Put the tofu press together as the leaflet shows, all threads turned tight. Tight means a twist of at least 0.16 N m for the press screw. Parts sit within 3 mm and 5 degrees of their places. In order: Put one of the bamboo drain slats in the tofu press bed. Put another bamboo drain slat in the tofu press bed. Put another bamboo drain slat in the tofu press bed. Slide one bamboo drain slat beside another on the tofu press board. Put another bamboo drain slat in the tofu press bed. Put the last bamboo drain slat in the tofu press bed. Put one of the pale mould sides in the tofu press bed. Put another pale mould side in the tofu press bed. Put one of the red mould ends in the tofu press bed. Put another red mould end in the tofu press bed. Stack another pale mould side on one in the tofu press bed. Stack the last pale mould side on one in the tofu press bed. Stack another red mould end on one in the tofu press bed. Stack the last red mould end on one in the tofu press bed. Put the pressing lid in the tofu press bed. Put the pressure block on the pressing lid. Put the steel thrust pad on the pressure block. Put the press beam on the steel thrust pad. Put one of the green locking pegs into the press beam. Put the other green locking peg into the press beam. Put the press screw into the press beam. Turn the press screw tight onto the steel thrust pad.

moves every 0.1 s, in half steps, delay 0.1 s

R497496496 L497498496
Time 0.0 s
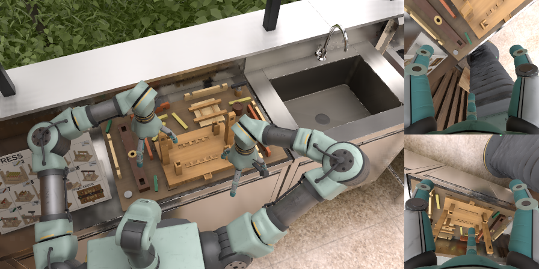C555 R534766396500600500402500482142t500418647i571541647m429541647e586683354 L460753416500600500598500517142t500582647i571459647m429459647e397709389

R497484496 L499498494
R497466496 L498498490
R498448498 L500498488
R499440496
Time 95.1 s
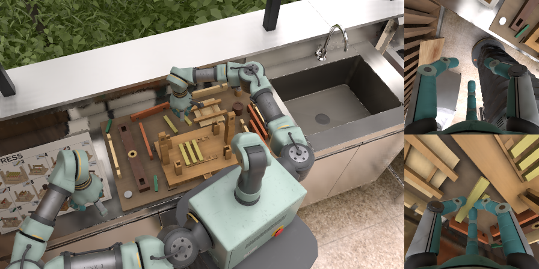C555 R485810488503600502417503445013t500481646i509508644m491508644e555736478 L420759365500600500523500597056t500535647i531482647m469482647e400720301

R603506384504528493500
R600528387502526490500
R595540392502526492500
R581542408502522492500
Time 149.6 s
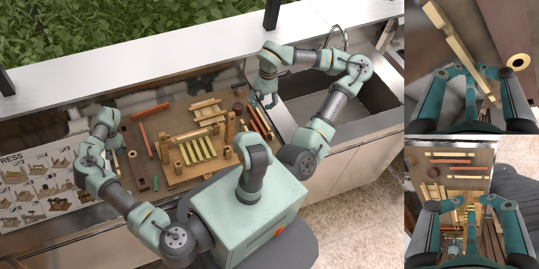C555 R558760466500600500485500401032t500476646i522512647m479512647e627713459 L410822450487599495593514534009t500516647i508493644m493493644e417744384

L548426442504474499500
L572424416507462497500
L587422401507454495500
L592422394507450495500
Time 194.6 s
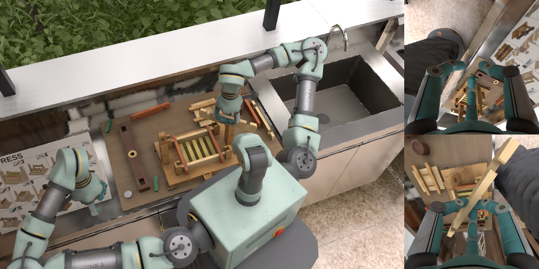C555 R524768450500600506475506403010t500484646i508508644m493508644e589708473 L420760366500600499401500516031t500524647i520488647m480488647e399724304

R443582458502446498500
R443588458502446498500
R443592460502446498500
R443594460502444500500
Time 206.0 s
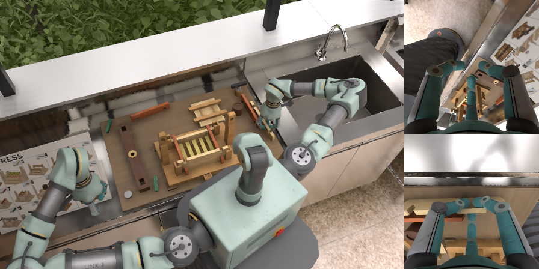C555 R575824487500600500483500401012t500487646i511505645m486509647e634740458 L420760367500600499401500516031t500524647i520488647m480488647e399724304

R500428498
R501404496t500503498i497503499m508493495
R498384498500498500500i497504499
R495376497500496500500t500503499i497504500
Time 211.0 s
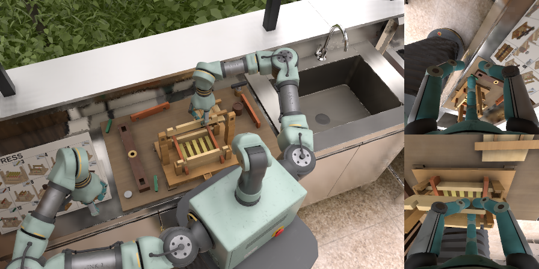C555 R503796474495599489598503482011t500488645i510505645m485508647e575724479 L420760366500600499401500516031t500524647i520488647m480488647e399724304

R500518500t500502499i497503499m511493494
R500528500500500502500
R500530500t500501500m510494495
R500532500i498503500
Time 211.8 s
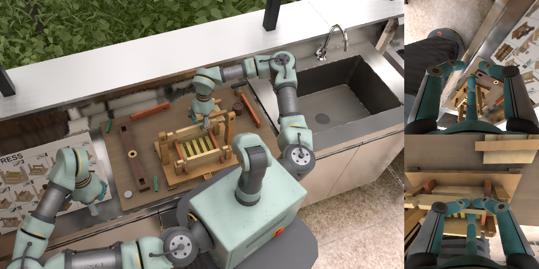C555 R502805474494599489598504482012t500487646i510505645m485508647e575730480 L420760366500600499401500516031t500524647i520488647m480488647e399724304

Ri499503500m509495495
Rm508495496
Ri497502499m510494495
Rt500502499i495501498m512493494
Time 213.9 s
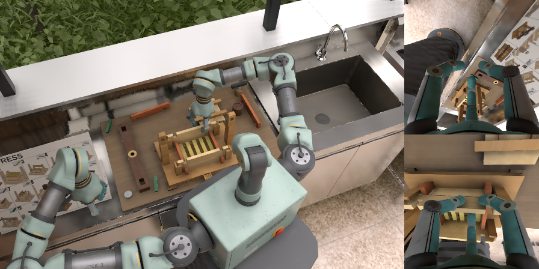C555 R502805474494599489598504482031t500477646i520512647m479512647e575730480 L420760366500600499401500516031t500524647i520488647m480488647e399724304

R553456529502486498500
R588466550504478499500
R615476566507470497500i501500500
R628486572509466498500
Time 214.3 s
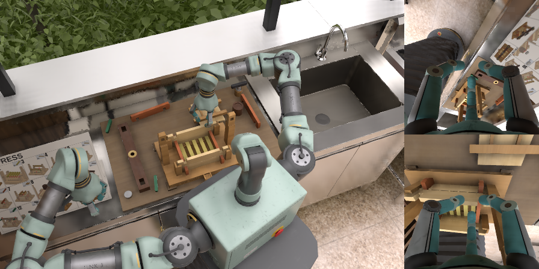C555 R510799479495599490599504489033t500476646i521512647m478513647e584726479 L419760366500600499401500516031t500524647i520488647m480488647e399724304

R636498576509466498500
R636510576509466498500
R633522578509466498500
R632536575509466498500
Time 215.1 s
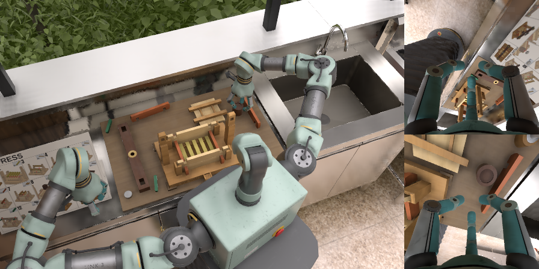C555 R549806503499600497597502525033t500476646i521512647m478513647e612729472 L420759367500600499401500516031t500524647i520488647m480488647e399724304

R574564539
R541552520504488499500
R519534508
hold
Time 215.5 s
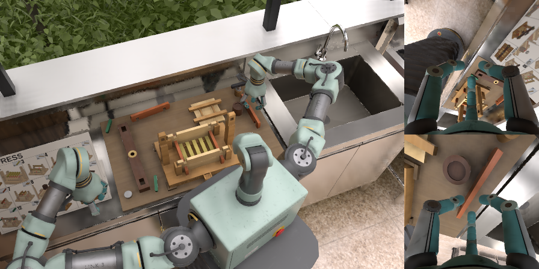C555 R561816509500600499594500535033t500476646i521512647m478513647e615733471 L420759367500600499401500516031t500524647i520488647m480488647e399724304

hold
hold
hold
hold
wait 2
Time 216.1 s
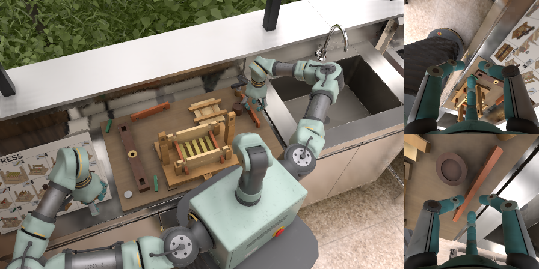C555 R561817509500600500594500535033t500476646i521512647m478513647e615734471 L420760367500600499401500516031t500524647i520488647m480488647e399724304

hold
R498496498
R496496497
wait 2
R501498496
hold
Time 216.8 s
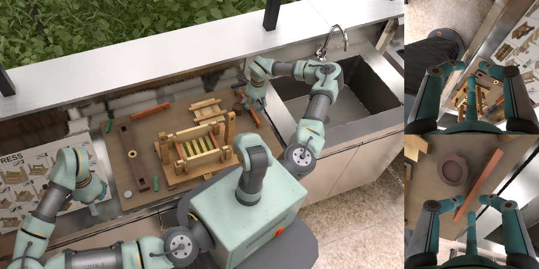C555 R561817509500600500594500535033t500476646i521512647m478513647e615734471 L420760367500600499401500516031t500524647i520488647m480488647e399724304

hold
R501512496
R501526494t500504500i496498500m504498500
R499540494t500505500m509495500
R501542496i495497500m504497500
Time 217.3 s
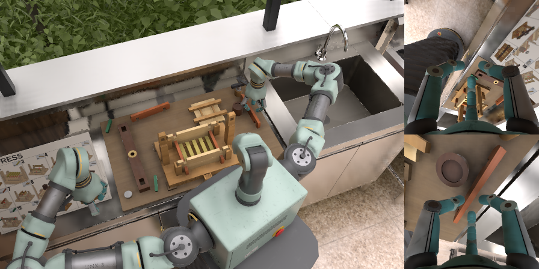C555 R561820509500600500594500535028t500479646i519511647m481511647e614735471 L420760367500600499401500516031t500524647i520488647m480488647e399724304

R500530498t500505500i495497500m505497500
Rt500505500i495497500m503498500
R500504498t500502500i497499499m503498499
Rt500504498i494496497m507496497
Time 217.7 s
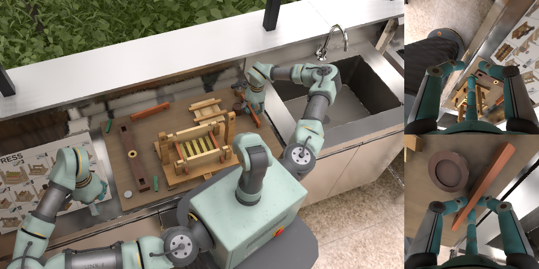C555 R561824509500600500594500535018t500483647i514509647m486509647e614737472 L420760367500600499401500516031t500524647i520488647m480488647e399724304

Rt500507496i491494494m510493494
Rt500508496m510494495
Rt500509496i494494497
Ri496495498m505494497
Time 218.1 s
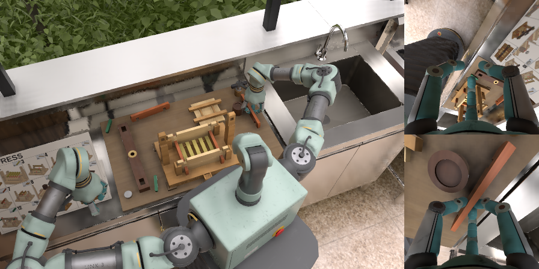C555 R561825509500600500594500535009t500483646i508507643m493507644e614737472 L420760367500600499401500516031t500524647i520488647m480488647e399724304

R500492498m503494498
R500476498
R500454498
R500424498
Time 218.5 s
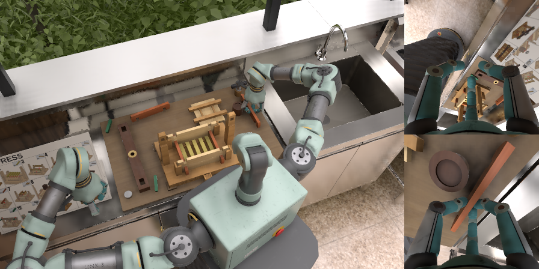C555 R560822509500600500594500535009t500483646i508507644m493507644e614736471 L420760367500600499401500516031t500524647i520488647m480488647e399724304

R500398498
R500380498
R501372496i497494498m502493498
R499368494e504446491
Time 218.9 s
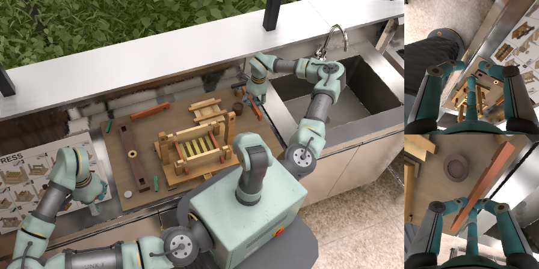C555 R560806509500600501594500535009t500483646i508507644m493507644e617730469 L420759367500600499401500516031t500524647i520488647m480488647e399724304

R494368489e500442490
R482368476i496496497m505495496
R469372459
R451380439500502498500t500508496i497496497m504496497
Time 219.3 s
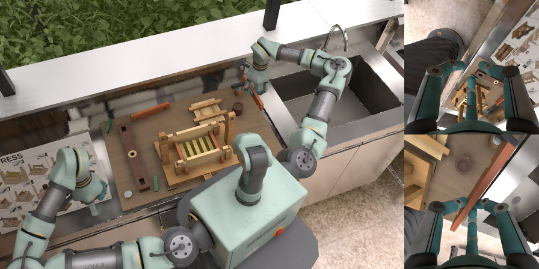C555 R559787507500600501594500535008t500483646i508506644m494506644e618721467 L420760367500600499401500516031t500524647i520488647m480488647e399724304

R434390420
R425400408501502496500
R418408400
R413418395501500496500
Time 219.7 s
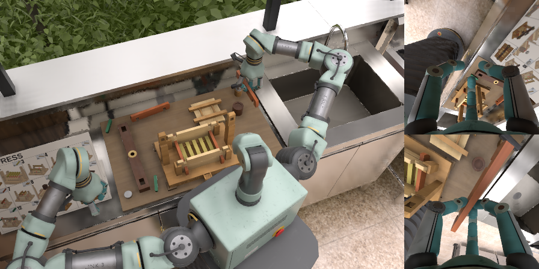C555 R548771494501600501594498535008t500483646i508507644m494507644e613713467 L420760367500600499401500516031t500524647i520488647m480488647e399724304

R410426390
R407440386501500496500
R405452383
R403470381503502496500t500509496i496495497m503494497
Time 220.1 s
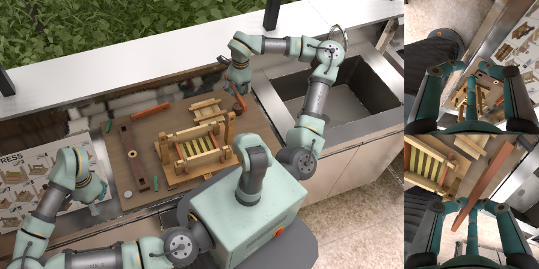C555 R534761477503600502594496534008t500483646i508507644m494507644e602705469 L420760367500600499401500516031t500524647i520488647m480488647e399724304

R407492384e394466511
R420530400
R440568425500500498500
R464600454
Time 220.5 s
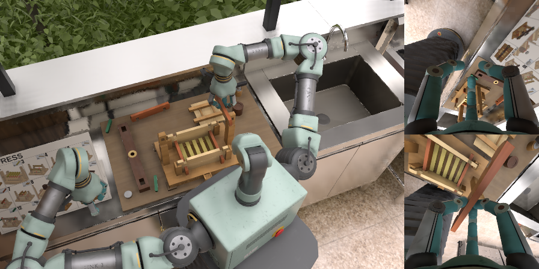C555 R520763461505600504594494534008t500483646i508507643m494507644e587701471 L419760366500600499401500516031t500524647i520488647m480488647e399724304

R484616476
R496624491
R503624496500500502500
R503612496
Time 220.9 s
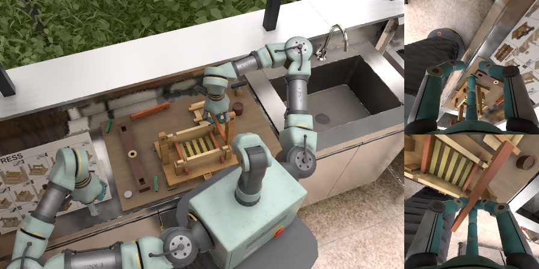C555 R518779459506600503594493534008t500483646i508507643m494507644e582708475 L419760366500600499401500516031t500524647i520488647m480488647e399724304

R505592497
R503560496
hold
hold
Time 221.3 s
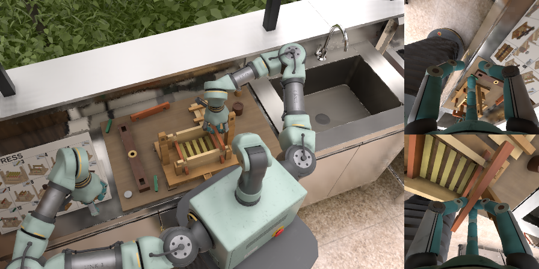C555 R518793459505600503594494534008t500483646i508507643m494507644e580718478 L420760366500600499401500516031t500524647i520488647m480488647e399724304

hold
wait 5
R504498501
hold
hold
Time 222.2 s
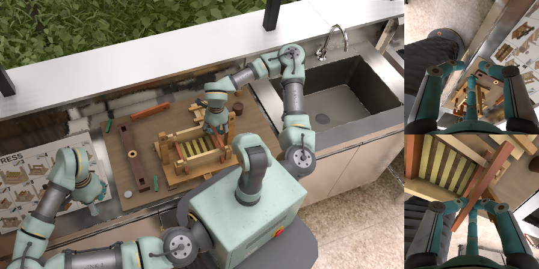C555 R518794459505600503594494534008t500483646i508507643m494507644e580719478 L420760366500600499401500516031t500524647i520488647m480488647e399724304

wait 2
R505506497504500501500
R505512495505500503500
R505520495
R503520496
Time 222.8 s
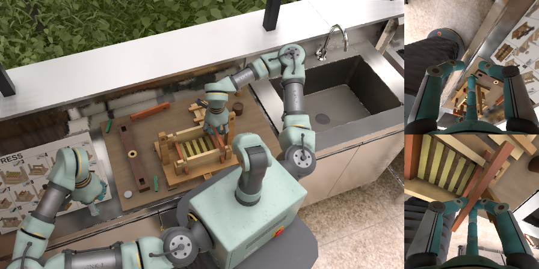C555 R518795459505600505594494534008t500483646i508507643m494507644e580719478 L420760366500600499401500516031t500524647i520488647m480488647e399724304

R502522498502500500500
R502524498
R502526498
R502526498
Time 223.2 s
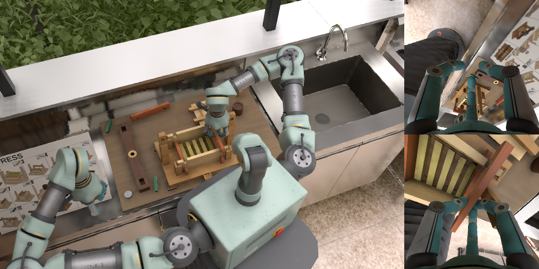C555 R518799458504600506594494534008t500483646i508507643m494507644e579722479 L420760366500600499401500516031t500524647i520488647m480488647e399724304

R504526499
R504526501
R506530501i497496498m503493497
R506532501
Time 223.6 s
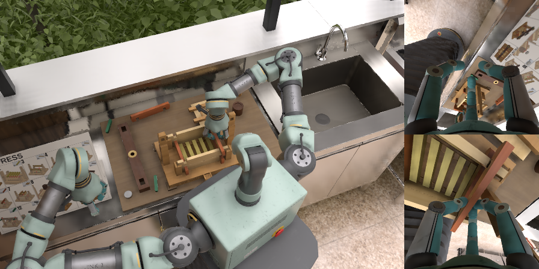C555 R518803458504600506594494534008t500483646i508507643m494507644e579724479 L420760366500600499401500516031t500524647i520488647m480488647e399724304

R506526501
R504516501
hold
hold
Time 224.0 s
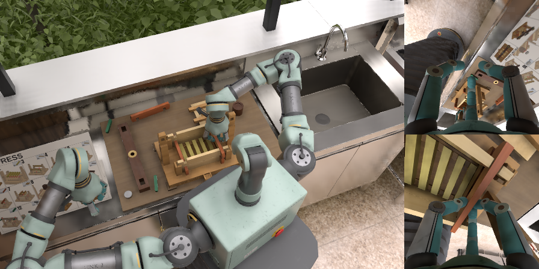C555 R519807459504600506594494534008t500483646i508507644m494506644e579727479 L419760366500600499401500516031t500524647i520488647m480488647e399724304

hold
hold
hold
R502498500
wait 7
Rt500506497i498497498m502495498
Rt500502499i499499499m501499499
Rt500499500i501500500m499500500
Rt500498500i502501500m498501500
Rt500497500i504502500m497501500
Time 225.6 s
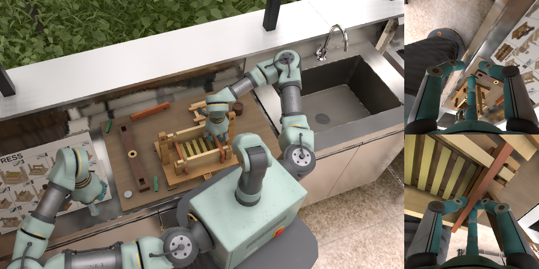C555 R518807459504600506594494534010t500482646i508507644m493507644e579727480 L420760366500600499401500516031t500524647i520488647m480488647e399724304

R502498498t500496500i505503501m495502501
Rt500495500i508503502m490504502
Rt500497500i508503502m490503502
Ri507502502
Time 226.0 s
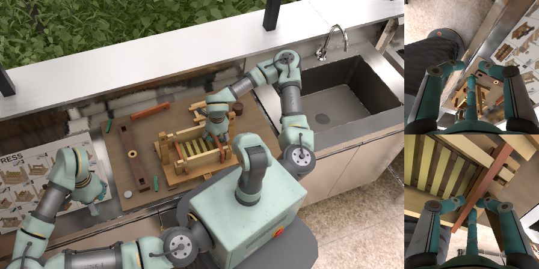C555 R518807459504600506594494534022t500477646i514510645m486510645e579727480 L420760366500600499401500516031t500524647i520488647m480488647e399724304

Rm495501501
R502496498i503501501
R502488498
R504478499
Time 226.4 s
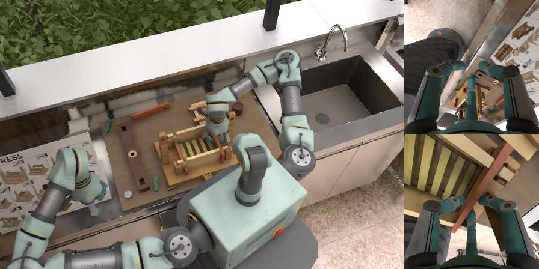C555 R519807459504600506594494534031t500476646i520512646m480511646e579727479 L420760366500600499401500516031t500524647i520488647m480488647e399724304

R504468499
R504460499
R502444498
R500426498
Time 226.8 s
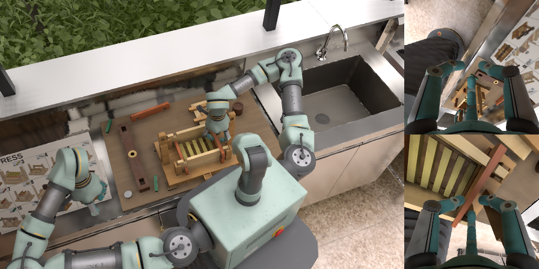C555 R519802459504600506594494534031t500476646i520512646m480511646e580724479 L420760366500600499401500516031t500524647i520488647m480488647e399724304

R500406498
R502392498
R502382498
R506380499500502500500
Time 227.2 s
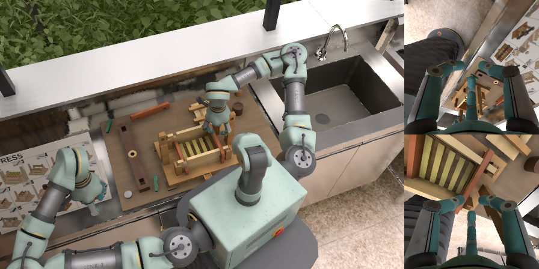C555 R519787459504600506594494534031t500476646i520512646m480511646e582715477 L420760366500600499401500516031t500524647i520488647m480488647e399724304

R518380502498504500500
R536384505498510502500
R565400511498516502500
R595420515497524504500
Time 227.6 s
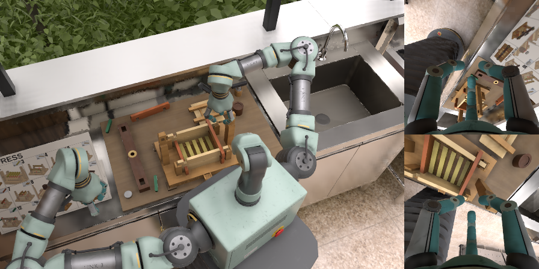C555 R522769459504600506595495530031t500476646i520512646m480511646e589706473 L419760366500600499401500516031t500524647i520488647m480488647e399724304

R620444520495530503500
R636462523495534505500
R642474524493534505500
R636480523495534505500
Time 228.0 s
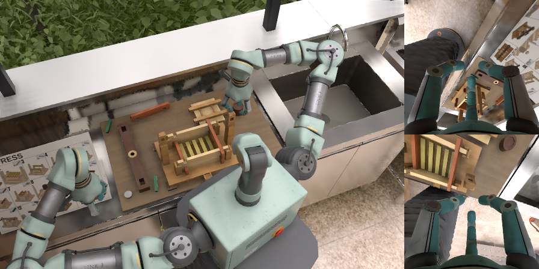C555 R541762463502600503599498514031t500476646i520512646m480511646e610708467 L420760366500600499401500516031t500524647i520488647m480488647e399724304

R617484519495530503500
R589488514496524501500
R554492507
R526494503
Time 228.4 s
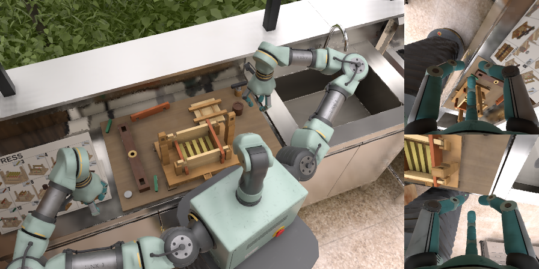C555 R557760466500600500600500500031t500476646i520512646m480511646e626715461 L420759367500600499401500516031t500524647i520488647m480488647e399724304

hold
hold
hold
hold
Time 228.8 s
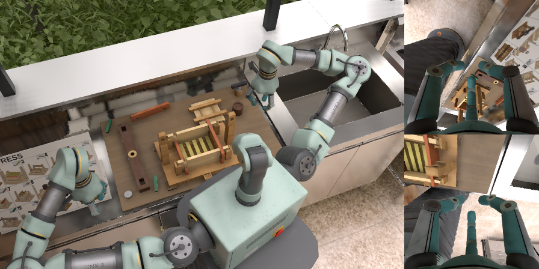C555 R558760466500600500600500499031t500476646i520512646m480511646e626715460 L420760367500600499401500516031t500524647i520488647m480488647e399724304

R503498496
hold
B500500496
B500500486
B500500471
B500501456
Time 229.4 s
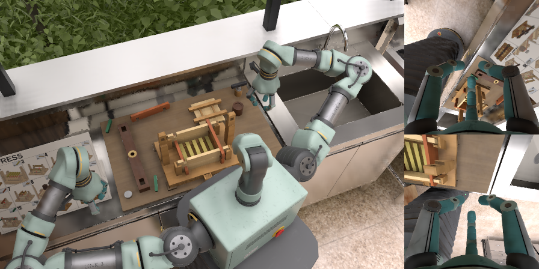C555 R560760465501600500600499497031t500476646i520512646m480511646e630715457 L420760369500600499402500518031t500524647i520488647m480488647e397724309

B501501442
B501501432
B501500425
B500501421
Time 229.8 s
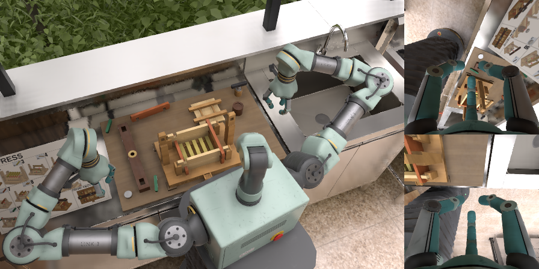C555 R579760460500600499598499481031t500476646i520512646m480511646e647715439 L424760388500600499406500534031t500524647i520488647m480488647e392724334

B501501419
B501501421
B501500427
B500501435
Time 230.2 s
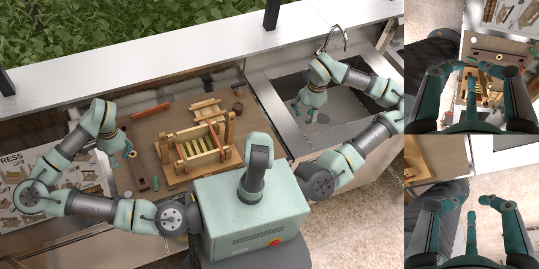C555 R602760448500600499591500460031t500476646i520512646m480511646e664715412 L435759411500600499416500554031t500524647i520488647m480488647e392724366

B500501446
B500501459
B500500474
hold
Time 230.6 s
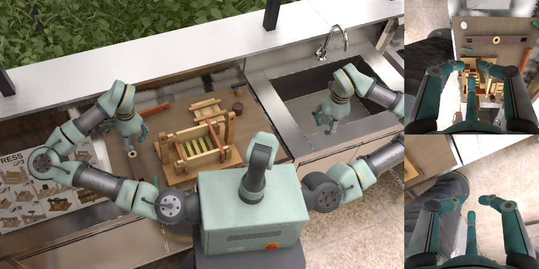C555 R615760438500600499585500447031t500476646i520512646m480511646e670715396 L445759425499600499424500565031t500524647i520488647m480488647e395724383

hold
hold
hold
hold
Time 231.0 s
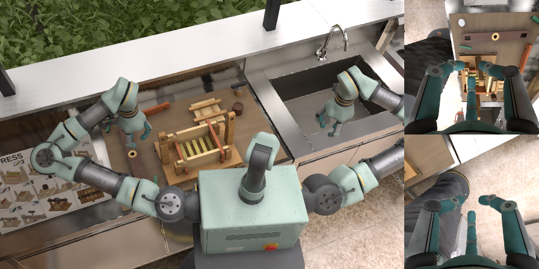C555 R615760437500600499584500446031t500476646i520512646m480511646e670715396 L446760426500600499425500566031t500524647i520488647m480488647e395724384

hold
E503500
E520500
E549501
E585501
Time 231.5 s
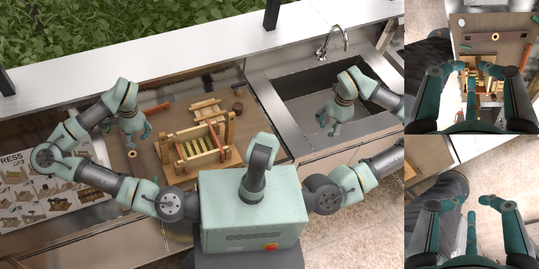C555 R615760437500600499584500446031t500476646i520512646m480511646e670715396 L446760426500600499425500566031t500524647i520488647m480488647e395724384

E616502
E633502
E633502
E615501
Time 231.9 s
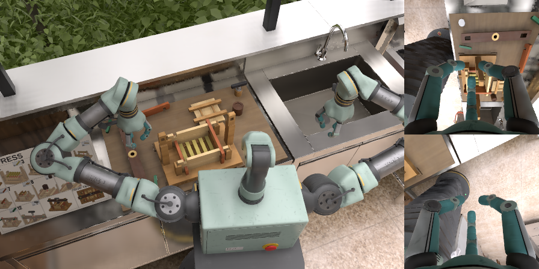C555 R615760437500600499584499446031t500476646i520512646m480511646e670715396 L446760426500600499425500566031t500524647i520488647m480488647e395724384

E583501
hold
hold
hold
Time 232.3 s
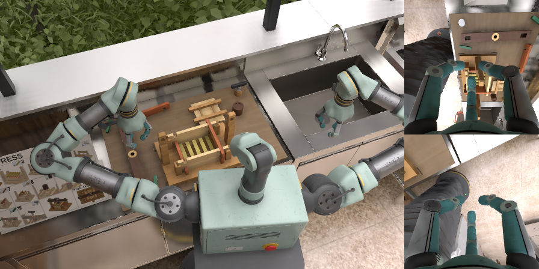C555 R615760437500600499584499446031t500476646i520512646m480511646e670715396 L446760426500600499425500566031t500524647i520488647m480488647e395724384

hold
hold
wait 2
L500498513500502500500t500501500i501499500m499499500
L500502531502504501500
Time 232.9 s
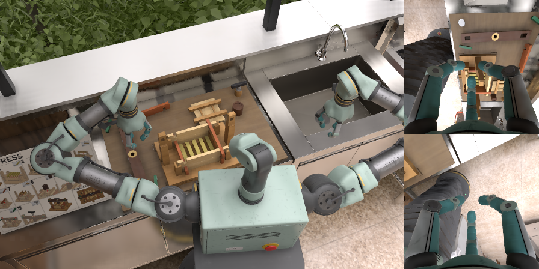C555 R615760437500600499584499446031t500476646i520512646m480511646e670715396 L446760426500600499425500566031t500524647i520488647m480488647e395724384

L499524563504510502500
L499548589505512503500m499500500
L501570608505516503500
L501582617505516503500
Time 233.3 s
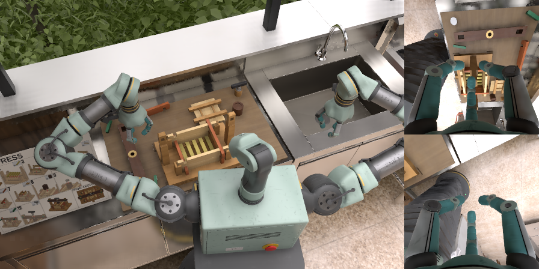C555 R615760437500600499584500446031t500476646i520512646m480511646e670715396 L445765438499600501428498570033t500524647i521488647m479488647e397725390

L500586619504518505500
L498588618506516505500
L498586618507516504500
L501586617507516504500
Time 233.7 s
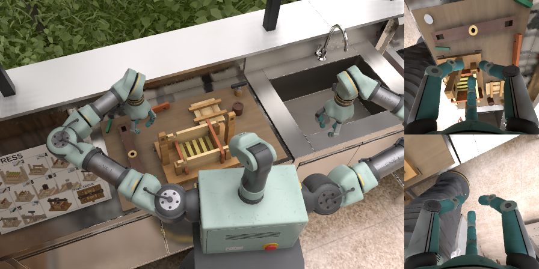C555 R615760437500600499584499446031t500476646i520512646m480511646e670715396 L445779456497600503435496576033t500524647i521488647m479488647e402730401

L500586619507518504500
L500586619507518504500
L499586621507518504500
L499586621507516504500
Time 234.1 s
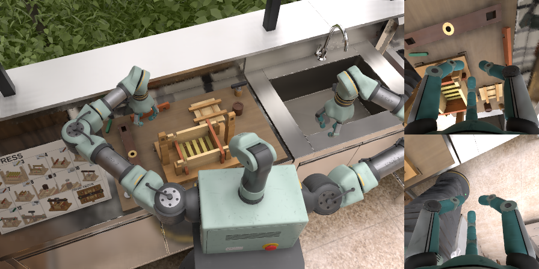C555 R615760437500600499584500446031t500476646i520512646m480511646e670715396 L445792475496600506442493581033t500524647i521488647m479488647e409736412

L500586619507516504500
L500586619507516504500
L498584618507518504500
L498580614507516504500
